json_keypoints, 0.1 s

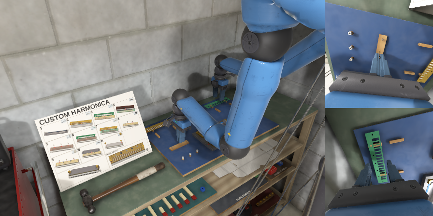R 640 -204 61, 0 0 -100, -100 1 0, 46. L 449 208 50, 0 0 -100, 100 0 0, 2. Base. Camera -287 726 757, 74 -43 -51, -53 -85 -5
{"right": {"points": [640.2, -204.6, 180.7, 673.1, -204.3, 60.7, 607.4, -203.9, 60.7]}, "left": {"points": [448.8, 208.2, 170.1, 460.3, 208.5, 50.1, 437.9, 208.4, 50.0]}, "base": [0.0, 0.0, 0.000]}

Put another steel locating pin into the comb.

{"right": {"points": [640.0, -204.7, 180.7, 672.9, -204.5, 60.8, 607.3, -204.1, 60.7]}, "left": {"points": [442.3, 189.0, 194.0, 454.7, 189.3, 74.0, 430.5, 189.2, 74.0]}, "base": [0.1, -0.1, 0.000]}
